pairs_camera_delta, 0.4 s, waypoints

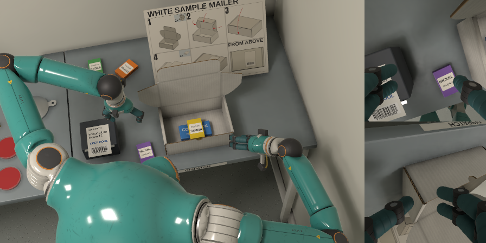R 185 56 1786, -55 -12 83, -83 12 -54, 28, tips 0 -23 145, 12 22 146, -12 22 146. L -184 -13 1781, 10 37 93, 97 15 -17, 69, tips 0 44 146, 12 -42 147, -12 -43 147. Base. Camera 1659, -6 -51 -86

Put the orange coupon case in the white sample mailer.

R: position x=+0 y=+0 z=+0 rotation rx=-0.1 ry=+0.0 rz=+0.0 grip=+1 thumb thumb_x=+0 thumb_y=+0 thumb_z=+0 index index_x=+0 index_y=+0 index_z=+0 middle middle_x=+0 middle_y=+0 middle_z=+0 | L: position x=-70 y=-67 z=+52 rotation rx=+0.7 ry=+4.9 rz=+9.0 grip=+1 thumb thumb_x=+0 thumb_y=+0 thumb_z=+0 index index_x=+0 index_y=+0 index_z=+0 middle middle_x=+0 middle_y=+0 middle_z=+0 | base forward=+0 left=+0 turn_left=+0.0
